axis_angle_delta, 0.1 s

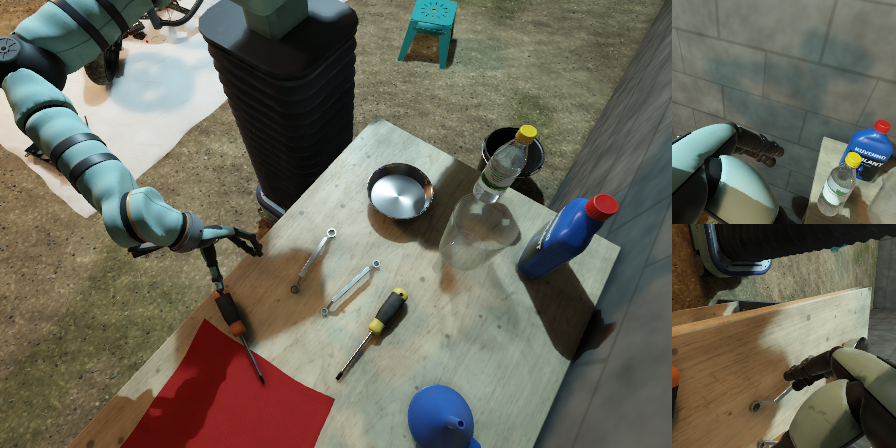R 358 -554 109, 62 -22 -75, -13 92 -37, 81, tips 13 -10 103, 18 89 104, 3 90 105. L 421 58 366, 37 -67 -64, -78 -60 18, 81, tips 13 10 103, 18 -89 104, 3 -89 105. Camera 643 -610 720, -29 35 -89, 79 61 -2

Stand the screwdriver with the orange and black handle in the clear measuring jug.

right position: -1.3 -3.4 -2.6; rotation: 0.34 0.32 -0.88 24.3; thumb: 0.0 0.0 0.0; index: 0.0 0.0 0.0; middle: 0.0 0.0 0.0
left position: 0.0 0.0 0.0; rotation: -0.92 -0.29 -0.28 0.1
